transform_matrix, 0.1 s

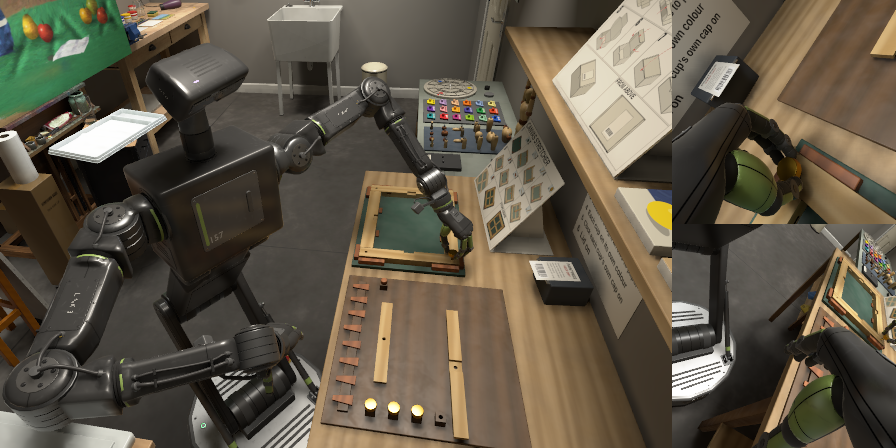R 346 -98 155, 0 1 -100, -62 78 0, 96, tips 15 -12 123, 21 106 124, 4 106 125, -13 107 122, -28 104 102. L 368 538 65, 1 -1 -100, -99 -10 -1, 18, tips 15 -30 124, 23 -62 125, 6 -64 125, -10 -43 56, -22 -41 51. Base. Camera 825 -369 926, -57 54 -61, 70 71 -3
right matrix: -0.781 -0.625 0.001 0.346 -0.625 0.781 0.005 -0.098 -0.004 0.003 -1.000 0.155; gripper: 0.096; thumb: 0.015 -0.012 0.123; index: 0.021 0.106 0.124; middle: 0.004 0.106 0.125; ring: -0.013 0.107 0.122; little: -0.028 0.104 0.102
left matrix: 0.102 -0.995 0.015 0.368 -0.995 -0.102 -0.011 0.538 0.013 -0.013 -1.000 0.065; gripper: 0.018; thumb: 0.015 -0.030 0.124; index: 0.023 -0.062 0.125; middle: 0.006 -0.064 0.125; ring: -0.010 -0.043 0.056; little: -0.022 -0.041 0.051
base: 0.000 0.000 0.000

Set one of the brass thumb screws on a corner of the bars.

right matrix: -0.781 -0.625 0.001 0.347 -0.625 0.781 0.005 -0.098 -0.004 0.003 -1.000 0.155
left matrix: 0.102 -0.995 0.015 0.368 -0.995 -0.103 -0.011 0.539 0.012 -0.013 -1.000 0.063; gripper: 0.004; thumb: 0.017 -0.048 0.118; index: 0.022 -0.053 0.122; middle: 0.006 -0.055 0.121; ring: -0.010 -0.042 0.056; little: -0.021 -0.041 0.050
